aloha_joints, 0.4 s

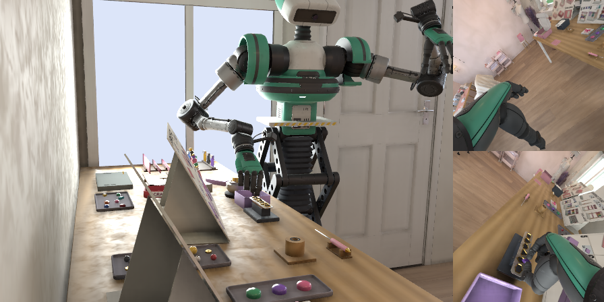R joints -15 44 -6 118 24 -56 27, 402 -295 56, 1 0 -100, 100 2 1, 0, tips 17 35 107, 19 55 108, 7 44 67, -10 42 60, -21 40 54. L joints 55 59 -18 123 65 -107 38, 434 275 439, 0 0 -100, -100 0 0, 96, tips 15 12 123, 21 -106 124, 4 -106 125, -13 -107 122, -28 -104 102. Torso joints 340. Base. Camera 1620 -643 391, -97 21 -15, 21 98 1
[0.966, 1.025, -0.306, 2.143, 1.128, -1.859, 0.667, 1.00, 0.015, 0.012, 0.123, 0.021, -0.106, 0.124, 0.004, -0.106, 0.125, -0.013, -0.107, 0.122, -0.028, -0.104, 0.102, -0.262, 0.776, -0.097, 2.060, 0.418, -0.972, 0.464, 0.00, 0.017, 0.035, 0.107, 0.019, 0.055, 0.108, 0.007, 0.044, 0.067, -0.010, 0.042, 0.060, -0.021, 0.040, 0.054, 0.340, 0.000, 0.000, 0.000]

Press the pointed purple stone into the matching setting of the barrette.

[0.966, 1.025, -0.306, 2.143, 1.128, -1.859, 0.667, 1.00, 0.015, 0.012, 0.123, 0.021, -0.106, 0.124, 0.004, -0.106, 0.125, -0.013, -0.107, 0.122, -0.028, -0.104, 0.102, -0.247, 0.753, -0.125, 2.050, 0.385, -0.966, 0.468, 0.00, 0.017, 0.037, 0.105, 0.019, 0.052, 0.107, 0.007, 0.044, 0.067, -0.010, 0.042, 0.061, -0.021, 0.040, 0.054, 0.340, 0.000, 0.000, 0.000]
